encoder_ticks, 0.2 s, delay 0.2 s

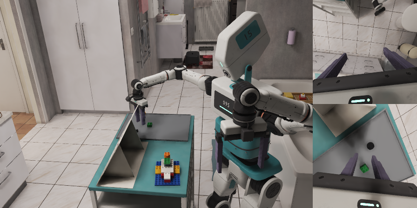R joints 82 87 -86 88 -90 86 -13, 382 -563 79, -1 1 -100, 24 -97 -1, 48. L joints 149 55 -123 76 -63 115 -92, 420 420 399, 0 0 -100, -94 34 0, 128. Torso joints 390. Base. Camera 971 1015 1016, -37 -82 -44, -90 43 -6
2976,3040,1072,3050,1026,3029,1900,48,3746,2669,647,2913,1327,3353,997,128,390,0,0,2048

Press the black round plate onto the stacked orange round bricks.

2951,2962,1067,2940,1019,2994,1867,48,3746,2669,647,2913,1327,3354,997,128,390,0,0,2048
